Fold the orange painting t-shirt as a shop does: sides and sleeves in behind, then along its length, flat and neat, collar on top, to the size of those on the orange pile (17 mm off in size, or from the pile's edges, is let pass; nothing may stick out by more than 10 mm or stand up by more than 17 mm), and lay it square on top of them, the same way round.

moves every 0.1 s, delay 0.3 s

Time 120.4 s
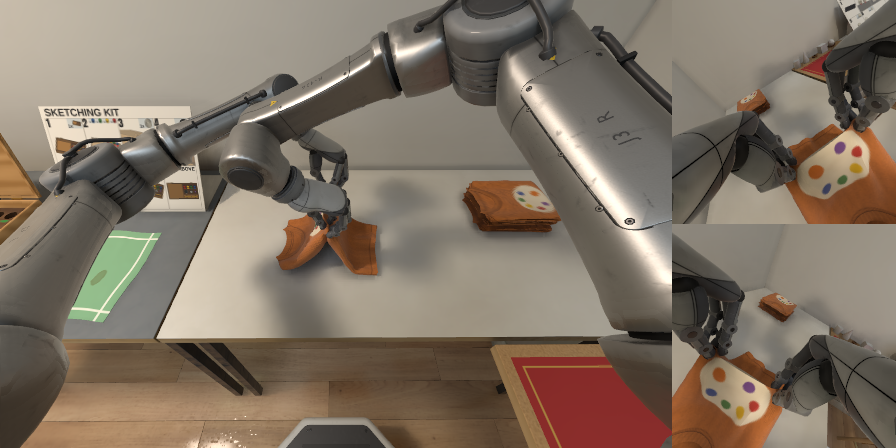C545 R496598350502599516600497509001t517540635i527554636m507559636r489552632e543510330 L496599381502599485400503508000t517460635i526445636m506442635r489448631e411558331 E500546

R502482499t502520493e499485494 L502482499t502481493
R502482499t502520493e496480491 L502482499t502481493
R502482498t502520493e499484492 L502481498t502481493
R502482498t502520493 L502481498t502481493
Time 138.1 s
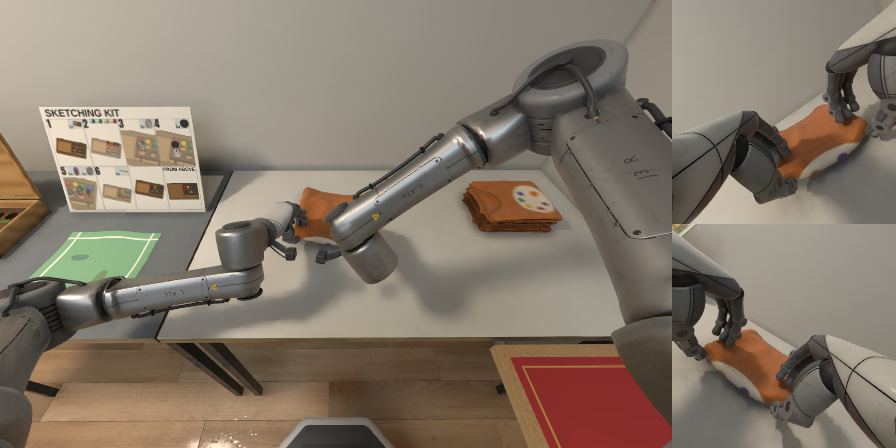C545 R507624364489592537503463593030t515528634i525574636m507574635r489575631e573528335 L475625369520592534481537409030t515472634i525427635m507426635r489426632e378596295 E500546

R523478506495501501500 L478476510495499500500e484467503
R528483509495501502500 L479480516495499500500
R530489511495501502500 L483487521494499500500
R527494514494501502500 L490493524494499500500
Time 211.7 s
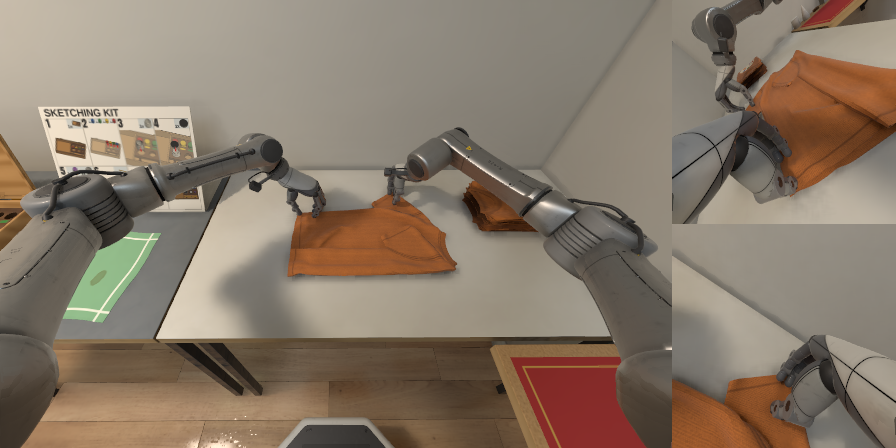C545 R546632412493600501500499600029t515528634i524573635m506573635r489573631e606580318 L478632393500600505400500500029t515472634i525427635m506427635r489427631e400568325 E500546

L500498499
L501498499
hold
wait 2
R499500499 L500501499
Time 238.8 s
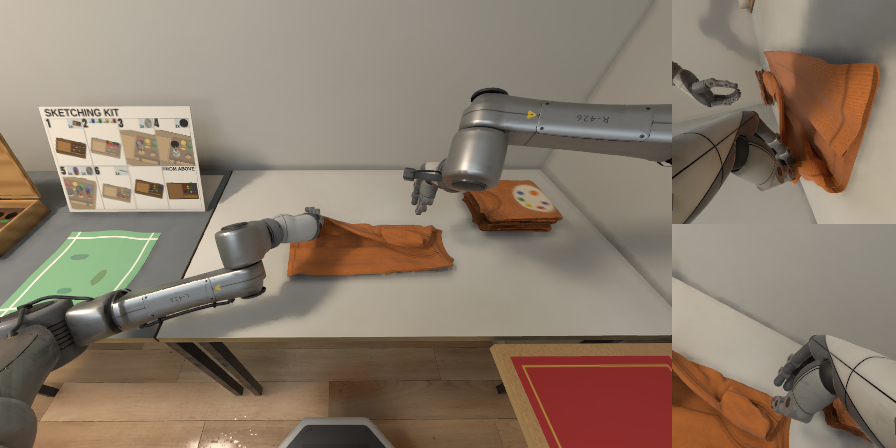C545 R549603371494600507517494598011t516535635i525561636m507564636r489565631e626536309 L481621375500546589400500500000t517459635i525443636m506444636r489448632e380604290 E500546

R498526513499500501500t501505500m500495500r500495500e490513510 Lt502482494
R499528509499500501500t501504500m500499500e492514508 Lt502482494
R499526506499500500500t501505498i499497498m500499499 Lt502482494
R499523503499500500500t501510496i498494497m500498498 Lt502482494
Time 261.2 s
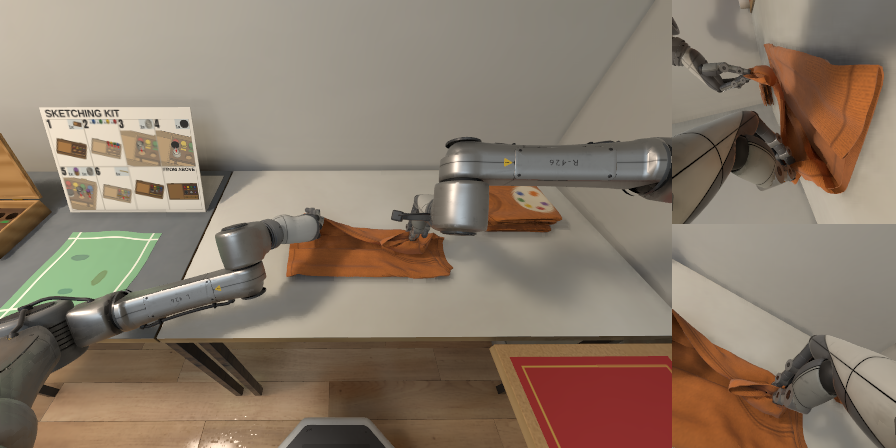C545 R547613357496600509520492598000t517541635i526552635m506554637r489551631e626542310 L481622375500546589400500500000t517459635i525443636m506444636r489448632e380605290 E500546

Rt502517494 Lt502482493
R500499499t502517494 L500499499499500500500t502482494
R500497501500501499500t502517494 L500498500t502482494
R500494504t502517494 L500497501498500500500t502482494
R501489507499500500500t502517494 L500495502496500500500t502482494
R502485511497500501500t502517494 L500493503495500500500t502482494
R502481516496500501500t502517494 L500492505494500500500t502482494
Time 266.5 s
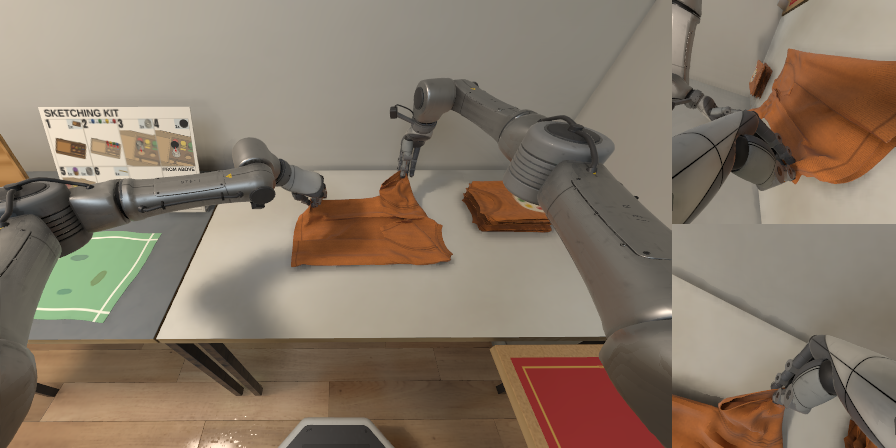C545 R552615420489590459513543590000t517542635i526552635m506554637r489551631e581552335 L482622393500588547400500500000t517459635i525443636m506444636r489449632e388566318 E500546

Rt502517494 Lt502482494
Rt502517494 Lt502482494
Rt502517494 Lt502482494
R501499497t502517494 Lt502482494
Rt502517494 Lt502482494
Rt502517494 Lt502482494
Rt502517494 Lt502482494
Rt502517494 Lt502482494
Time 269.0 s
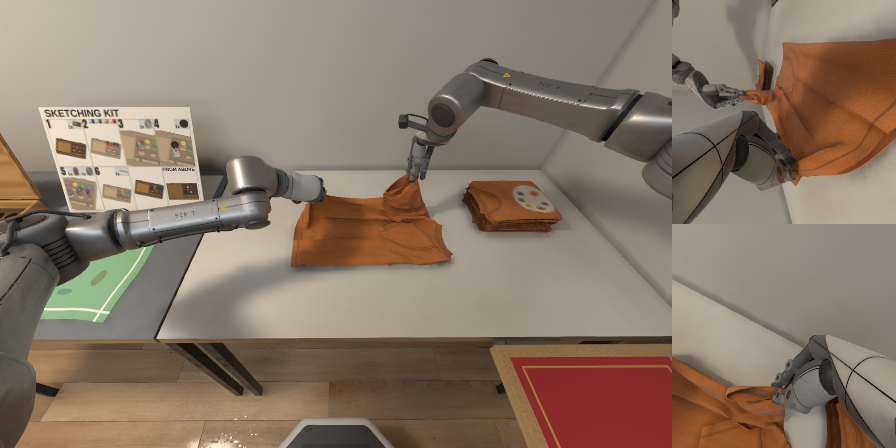C545 R552600394493599489515512598000t517542635i526552635m506554637r489551631e617538317 L482617392500572569400500500000t517459635i525443636m506444636r489449632e384578311 E500546

R500507473507500499500t502517494 L500501493507500500500t502482494
R499510474507500499500t502517494 L500502492507500500500t502482494
R499512475506500498500t502517494 L500502492508500500500t502482493
R500513477506501498500t502517494 L500502493508500500500t502482493
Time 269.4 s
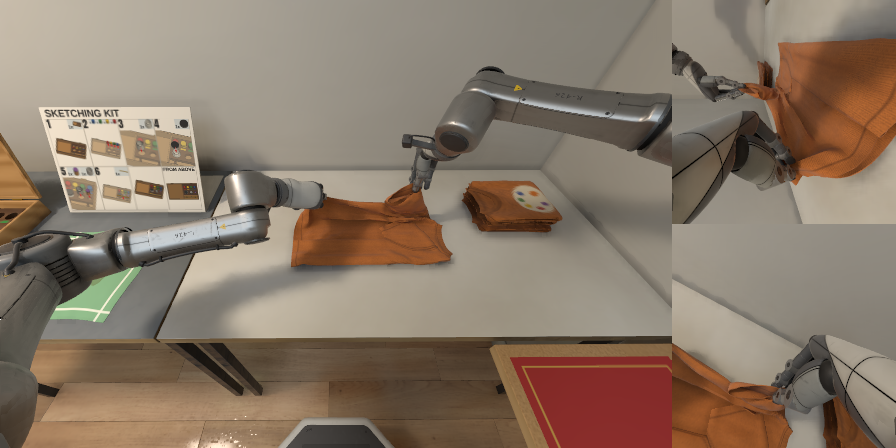C545 R552601384494600500515501599000t517542635i526552635m506554637r489551631e624536311 L482617389500564577400500500000t517459635i525443636m506444636r489449632e383586307 E500546

R500514478507501499500t502517494 L499503494507500500500t502482494
R499516479507500499500t502517494 L499503494507500500500t502482494
R499518480507500498500t502517494 L500503494508500500500t502482494
R500519483507500498500t502517494 L500504495508500500500t502482494
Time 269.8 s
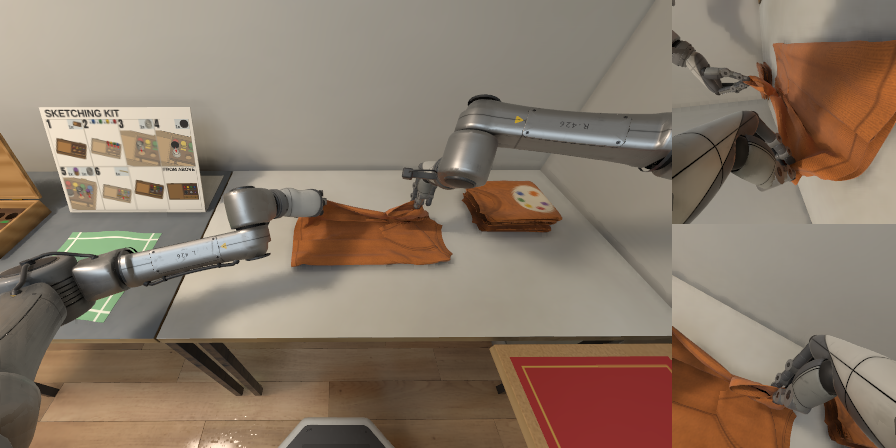C545 R552606375496599509516491598000t517542635i526552635m506554637r489551631e627538309 L482618387500557583400500500000t517459635i525443636m506444636r489449632e383592303 E500546

R499519486507500499500t502517494 L500504496507500500500t502482494
R499518488507501499500t502517494 L500504496507500500500t502482494
R499516491506501499500t502517494 L500504496506500500500t502482494
R500513493505500499500t502517494 L500502497505500500500t502482494
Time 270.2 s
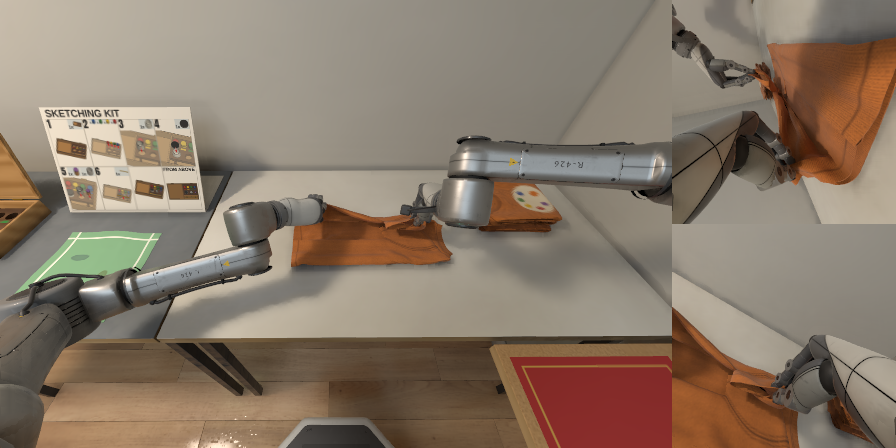C545 R552615368498598522516479596000t517542635i526552635m506554637r489551631e629544307 L482620385500546589400500500000t517459635i525443636m506444636r489449632e384601296 E500546

R500510495504500499500t502517494 L499501498504500500500t502482494
R500507497503500499500t502517494 L500501499503500500500t502482494
R499504498502500499500t502517494 L500501499502500500500t502482494
R499501498t502517494 Lt502482494
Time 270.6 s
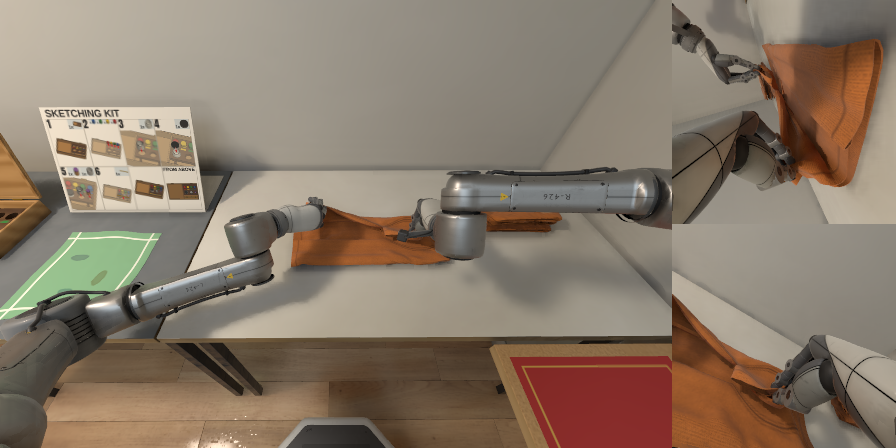C545 R552622365499596529516471594000t517542635i526552635m506554637r489551631e629550308 L482621384500539592400500500000t517459635i525443636m506444636r489449632e385607292 E500546

Rt502517494 Lt502482494
R500499499t502517494 Lt502482494
Rt502517494 Lt502482493
Rt502517494 Lt502482493
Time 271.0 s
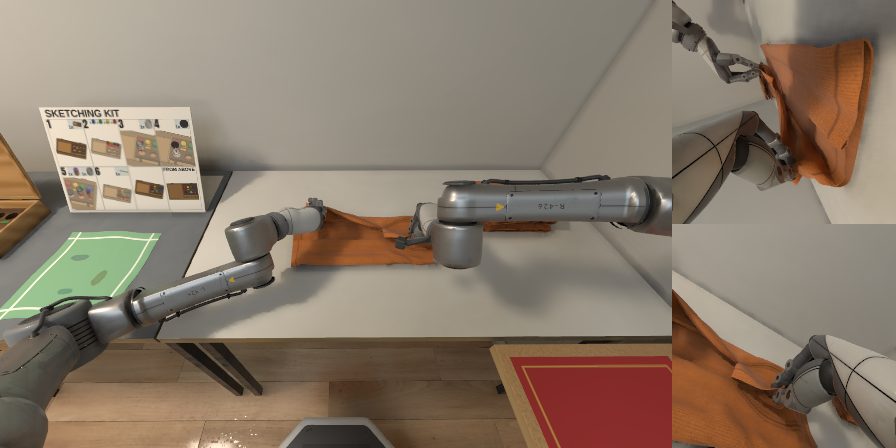C545 R552623365500595531516469594000t517542635i526552635m506554637r489551631e628552308 L482621384500538593400500500000t517459635i525443636m506444636r489449632e385608291 E500546

Rt502517494 Lt502482494
Rt502517494 Lt502482494
R500499500t502517494 Lt502482494
Rt502517494 Lt502482494
Rt502517494 Lt502482494
Rt502517494 Lt502482494
Rt502517494 Lt502482494
Rt502516495i496492497m500494497r500501501 Lt502482494
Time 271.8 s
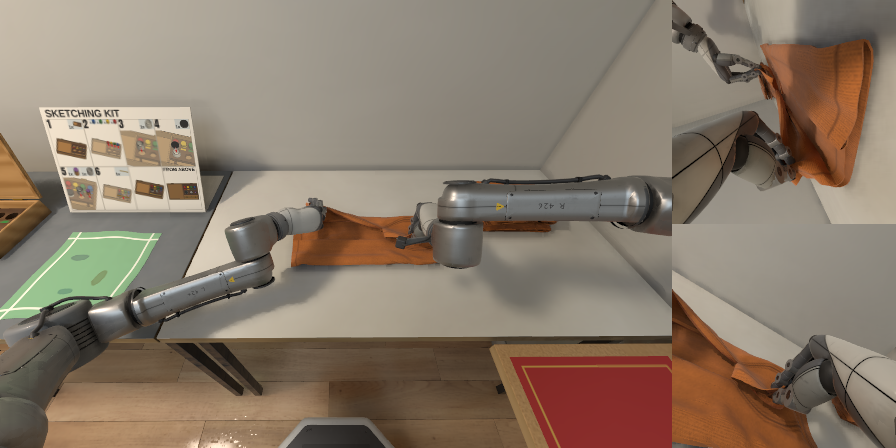C545 R552623365500595531516469594000t517542635i526552635m506554637r489551631e628552308 L482621384500538593400500500000t517459635i525443636m506444636r489449632e385608291 E500546

R499500499t501507497i498500499m501501498r500507501 L500499498501500500500t502482494
Rt499496499i500511501m501512500r500512501e498497503 L500500497502500500500t502482494
Rt498490499i500515501m500514500r500515500 L500501495503500500500t502482494
R500498499t498489500i500516500m500513500r500512500 L499501494504500500500t502482494
Rt499493500i499510499m500506499 L499501494504500500500t502482494
Ri500503499 L500502494504500500500t502482494
L501501494505500500500t502482494
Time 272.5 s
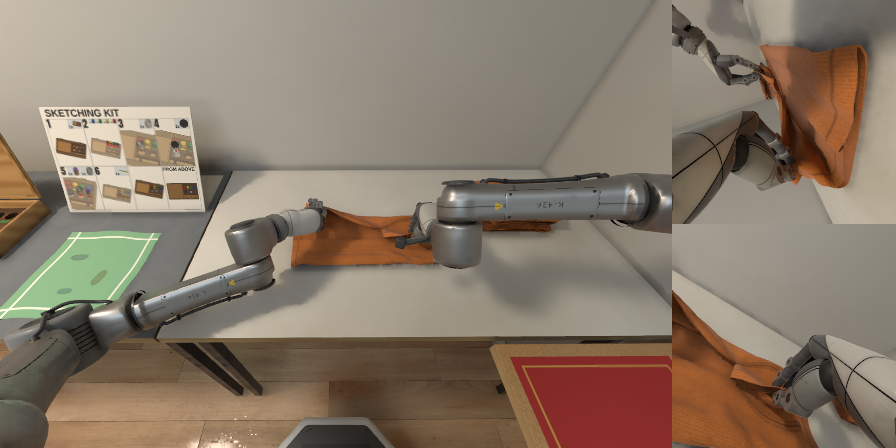C545 R552623365500595531516469594008t517538634i525561636m507564636r489563632e628551309 L482621383500536593400500500000t517459635i525443636m506444636r489449632e386610290 E500546

L500502494504500500500t502482494
R499496499499500501500 Lt502482493
R499492500498500501500 L500500497502500499500t502482493
R500486501496500502500 L500499498t502482494
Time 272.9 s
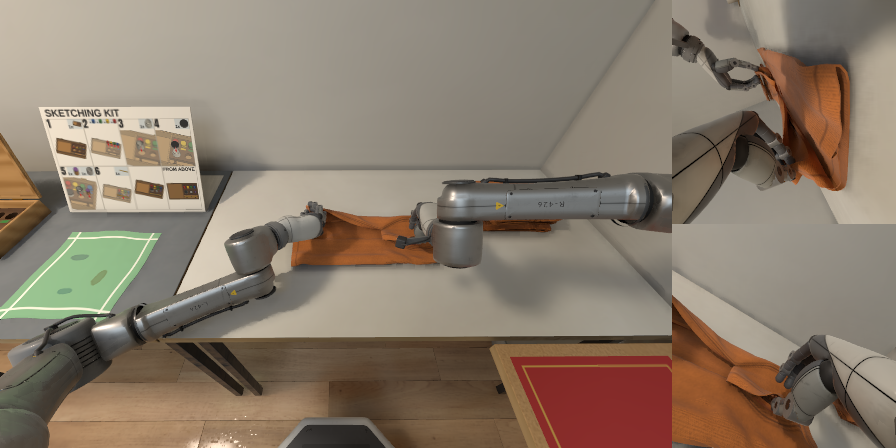C545 R552623365500595531516469594022t515532634i525570635m507570635r489570632e628550309 L482622381500529596400500500000t517459635i525443636m506444636r489449632e387616284 E500546

R500483502494500503500 Lt502482494
R499482503493500503500 Lt502482494
R498483504492500503500 Lt502482494
R497483505492500503500 Lt502482494
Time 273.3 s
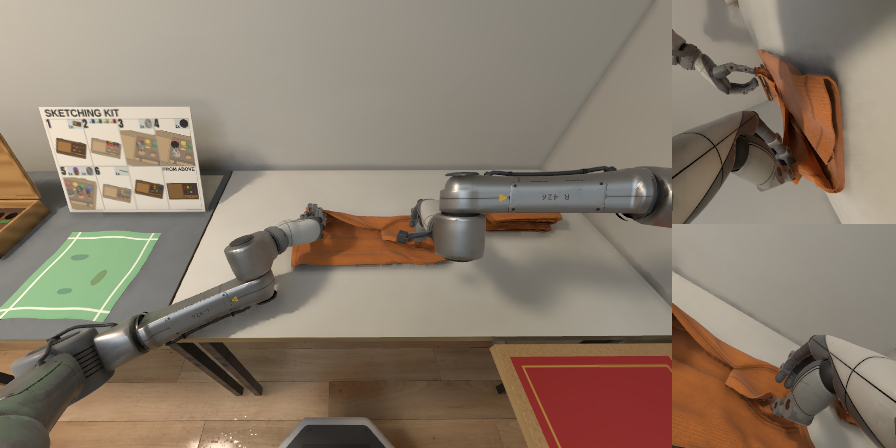C545 R551619366498596526516474595022t515532634i525570635m507570635r489570632e629546307 L482622380500527596400501500000t517459635i525443636m506444636r489449632e388617282 E500546

R497484506493500503500 Lt502482494
R497487506493500503500 Lt502482494
R497490506494500502500 Lt502482494
R497493504497500502500 Lt502482494
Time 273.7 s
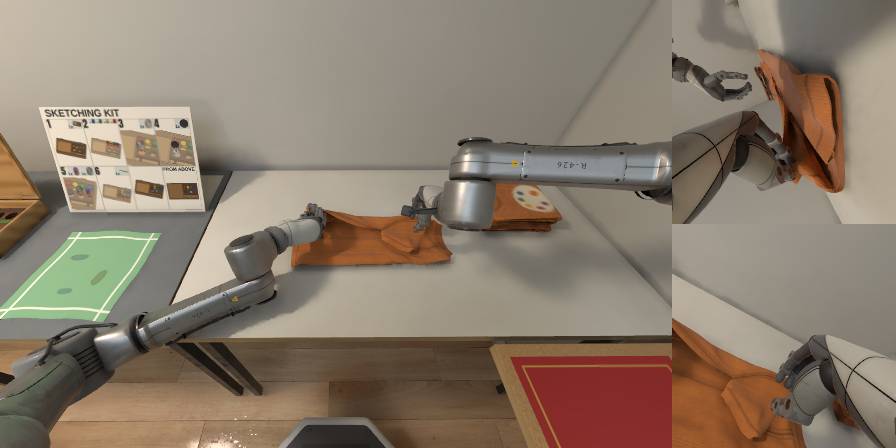C545 R551613367494598516517485597022t515532634i525570635m507570635r489570632e629541307 L482622380500527596400501500000t517459635i525443636m506444636r489449632e388617282 E500546

R498495502498500501500 Lt502482494
Lt502482494
Lt502482494
Lt502482494
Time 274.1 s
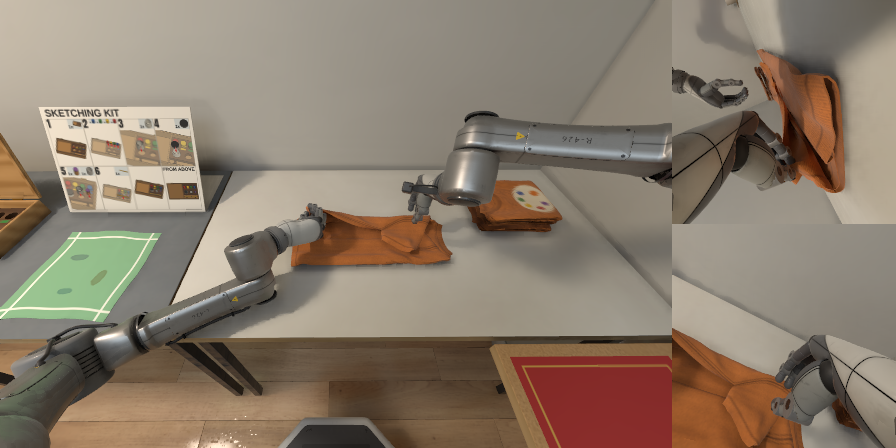C545 R549608369490599508518494598022t515532634i525570635m507570635r489570632e628538308 L482622380500527596400501500000t517459635i525443636m506444636r489449632e388617282 E500546

Lt502482494
Lt502483495i498508497m500505498r500499500
Lt501492497i499501499m500499499r500493500
Lt499505499i500491500m500490500r500486500
Lt498511499i501485500m500486499r500483500
Lt498513499i500486499m500487499
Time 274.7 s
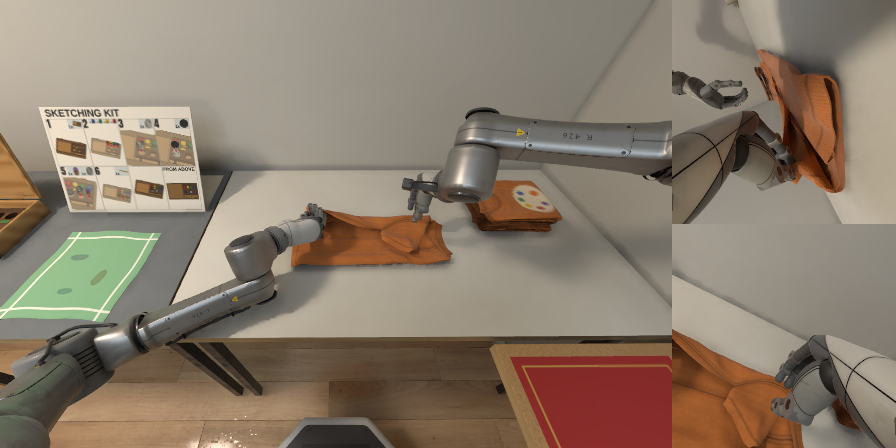C545 R549608370490599507518495598022t515532634i525570635m507570635r489570632e628538308 L482622380500527596400501500000t517459635i525443636m506443636r489448631e388617282 E500546

Lt499508500i500493500m500494500r500493500
Lt500502500i500499500
hold
hold
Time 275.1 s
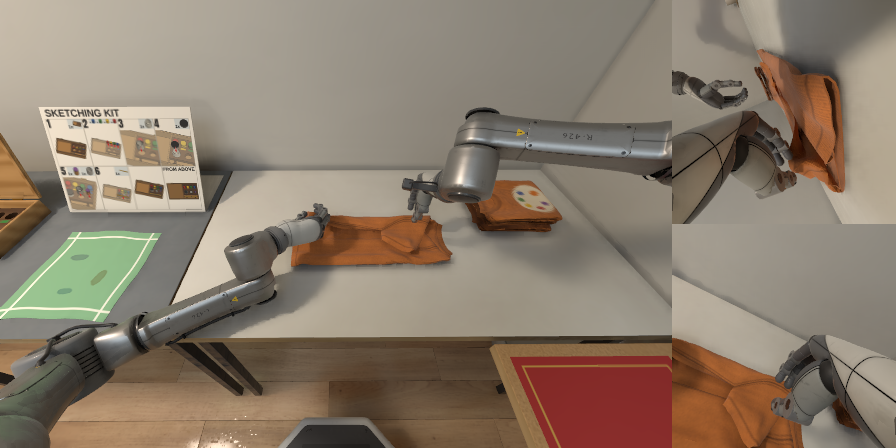C545 R549608370490599507518495598022t515532634i525570635m507570635r489570632e628538308 L482622380500527596400501500022t516468634i525430636m506430635r489431631e388617282 E500546

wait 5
L500499499499500501500
L500498497498500501500
L500497496496500500500
L499495494493500500500
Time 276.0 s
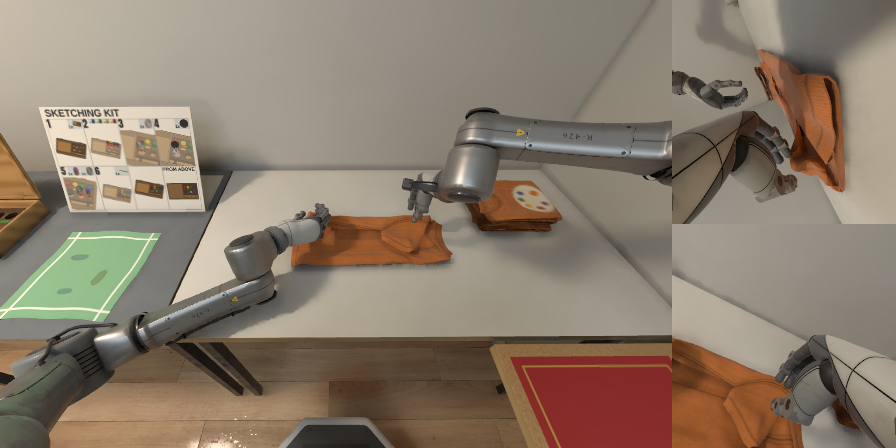C545 R549608370490599507518495598022t515532634i525570635m507570635r489570632e628538308 L482622380500527596400501500025t515470634i525429635m506429636r489429631e388617282 E500546

L499494492489499500500
L500491491486500500500e487468524
L500489491484500500500e487462528
L500487491482500500500
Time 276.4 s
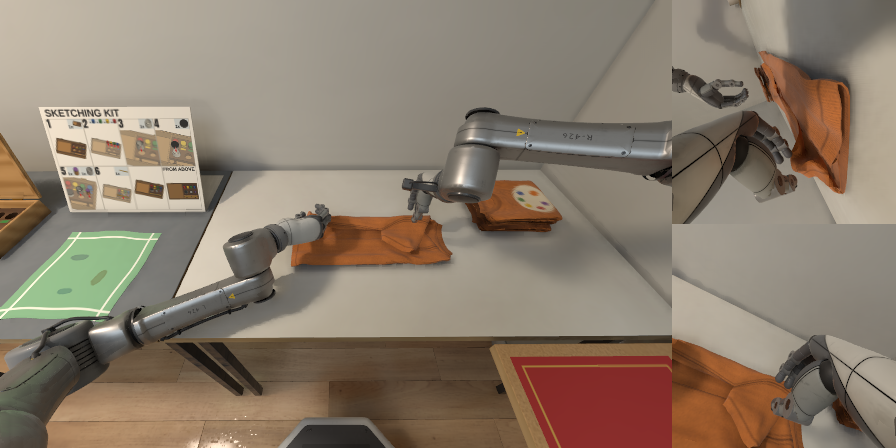C545 R549608370491599507518495598022t515532634i525570635m507570635r489570632e628538308 L482622378500535594400500500025t515470634i525429635m506429636r489429631e384611287 E500546

L499486493481500500500
L499485495481500500500
L499485497481500500500
L500485499481500500500
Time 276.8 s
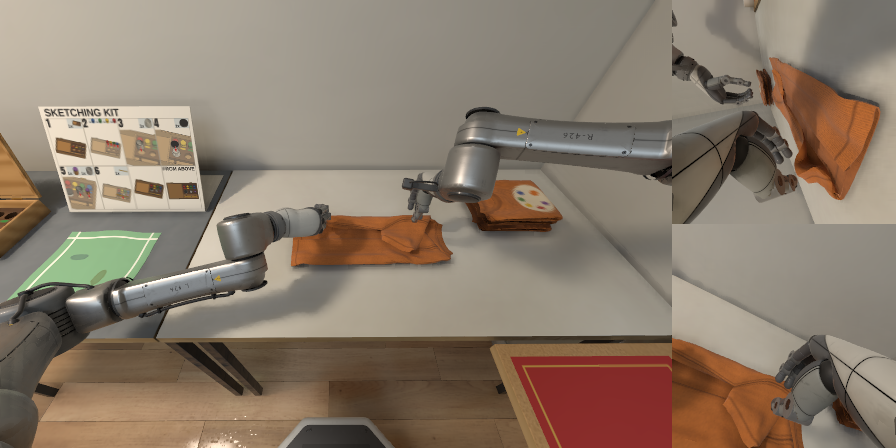C545 R549608370491599507518495598022t515532634i525570635m507570635r489570632e628538308 L482618374500557582400500500025t515470634i525429635m506429636r489429631e379594298 E500546

L499485501481500500500
L498485503481500500500
L499486506481500500500
L499487509481500500500
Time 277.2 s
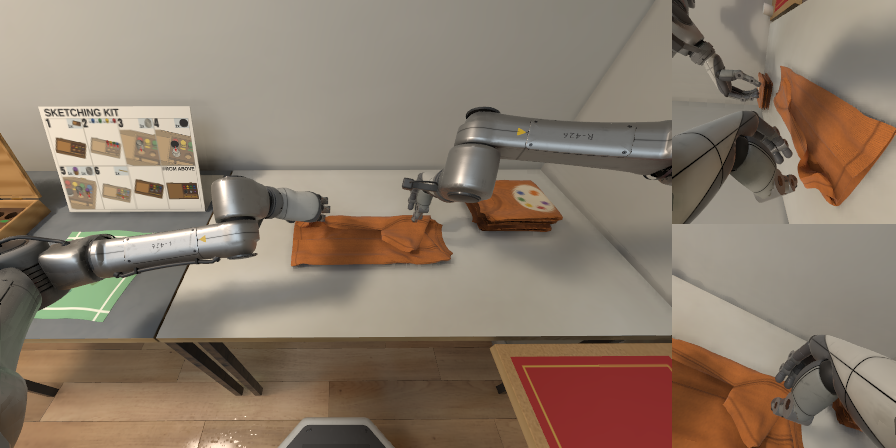C545 R549608370491599507518495598022t515532634i525570635m507570635r489570632e628538308 L482613373499575566400500500025t515470634i525429635m506429636r489429631e378580306 E500546

L498488510481500500500
L498490511482500500500
L498492512484500500500
L498494511487500500500
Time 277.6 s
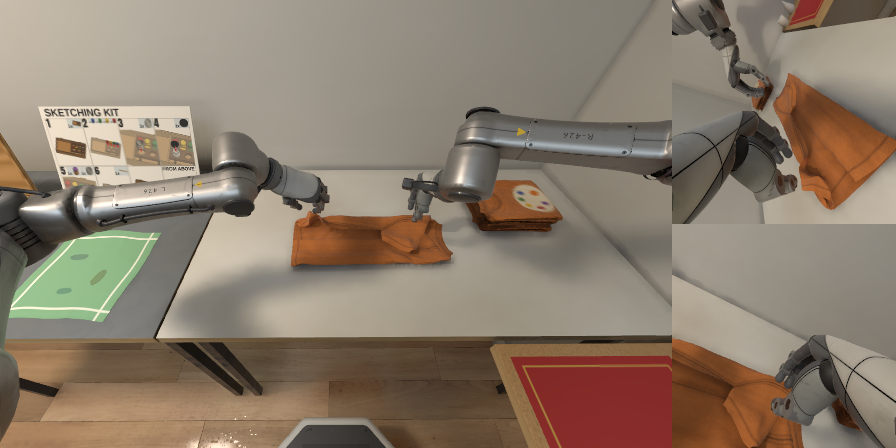C545 R549608369491599507518495598022t515532634i525570635m507570635r489570632e628538308 L481608375499592540400499500025t515470634i525429635m506429636r489429631e381560315 E500546

L499495508490500499500
L499496505494500499500
L499498502497500500500
hold
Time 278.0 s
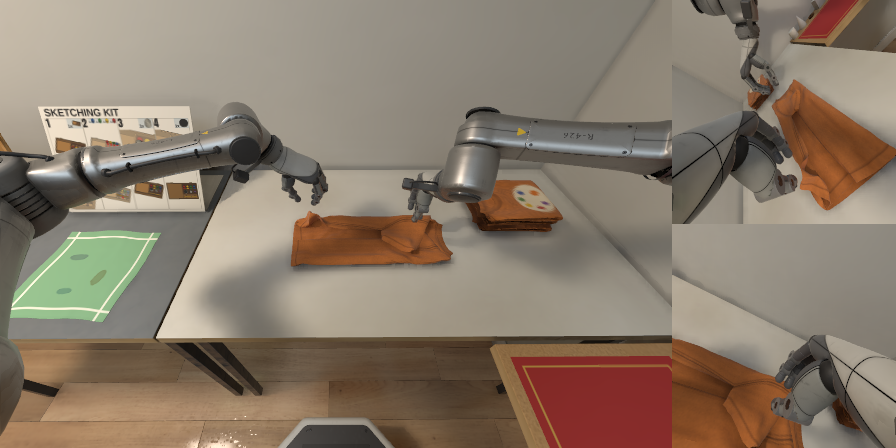C545 R549608369491599507518495598022t515532634i525570635m507570635r489570632e628538307 L480606379499598520400499500025t515470634i525429635m506429636r489429631e386555319 E500546

L500500499
hold
hold
L500499499
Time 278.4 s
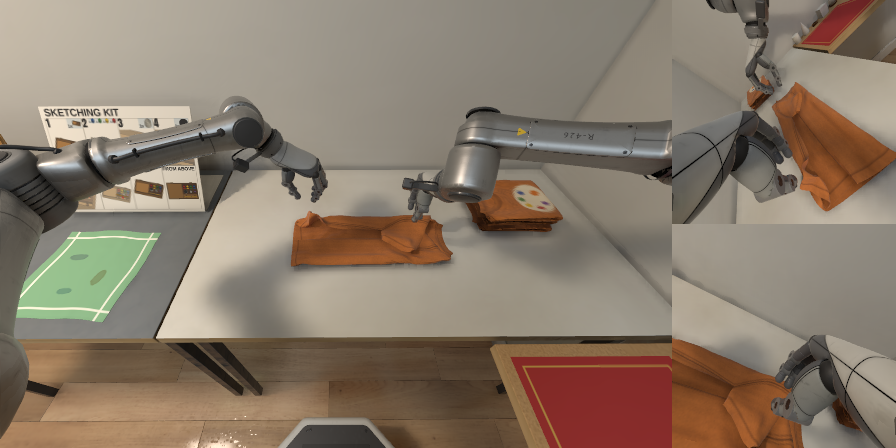C545 R549608369490599507518495598022t515532634i525570635m507570635r489570632e628538307 L480605381500599514400500500025t515470634i525429635m506429636r489429631e388555320 E500546

Lt500499500i500501500m500502500r500501500
L503501500499499500500t501496500i500505500m500505500r500505500
L508503500i500502499m500501499
L516508501499500500500t500500501i500501500m500501500r500501500
L523513502498500500500t500499500i500502500m500502500r500501500
L525517502497499500500t500497499i500502500m500501500
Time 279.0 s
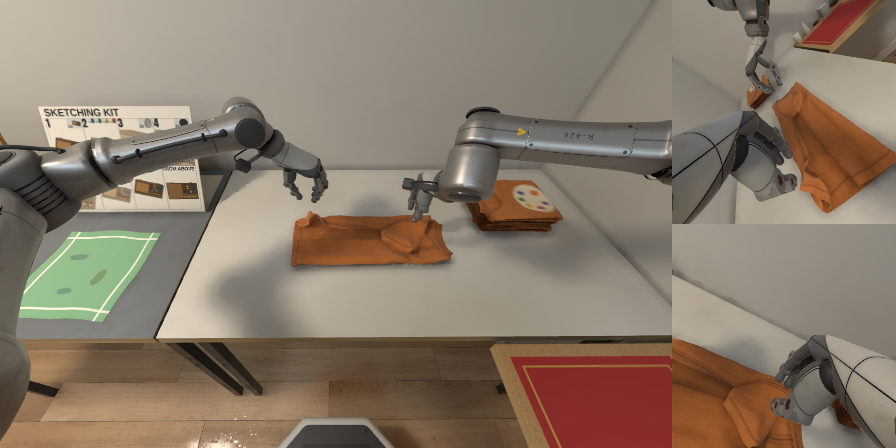C545 R549608369491599507518495598022t515532634i525570635m507570635r489570632e628538307 L482606381500599513400500499020t516468634i525432636m506432636r489431632e389555321 E500546

L524519502497499499500t500498500i500501500
L520521501497499499500t500498500i500501500m500501500
L514522500497499499500t500493498i499503499m500503499
L509522500497499499500t500501500i500501500m500501500e514512504
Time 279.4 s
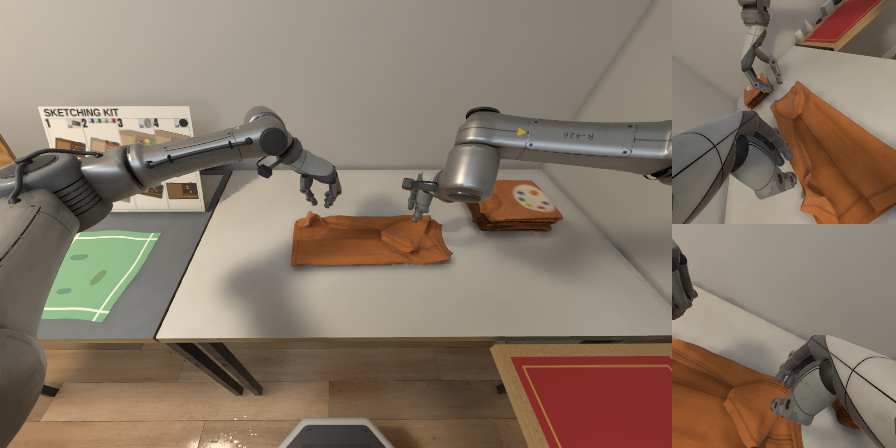C545 R549608369491599507518495598022t515532634i525570635m507570635r489570632e628538307 L491612382500600509400500499016t516465634i525434635m506433635r489433631e396559325 E500546

L505522500497499499500t500502500e512511503
L502521500497499499500
L501519499497499499500i500499500
L500514499
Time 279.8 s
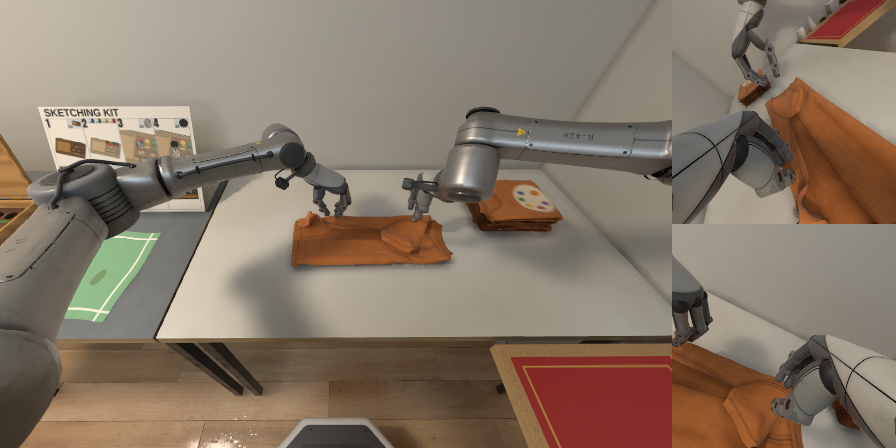C545 R549608369491599507518495598022t515532634i525570635m507570635r489570632e628538307 L497624383501600503400501497013t516464634i525435635m506434635r489433631e404566328 E500546

L499508499500499500500
L500503499t500498500i500501500r500502500
L500500499500500500500t500493498i499504499m500502499r500505500
Lt501488497i499507498m500503499
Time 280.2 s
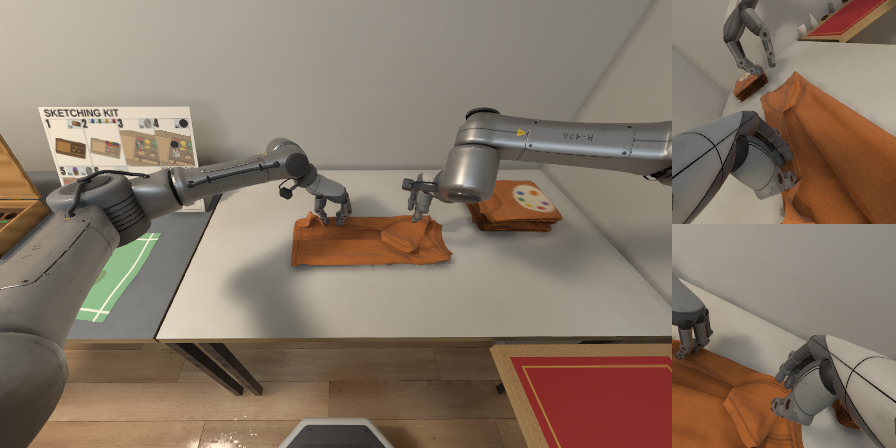C545 R549608369490599507518495598022t515532634i525570635m507570635r489570632e628538307 L498631382502600500400502496015t516465634i525434635m506434635r489433631e406570327 E500546

Lt501490497m500503499r500504500
Lt500496499
Lt499502501i500500501
Lt498505502i501498501m500499501r500501500
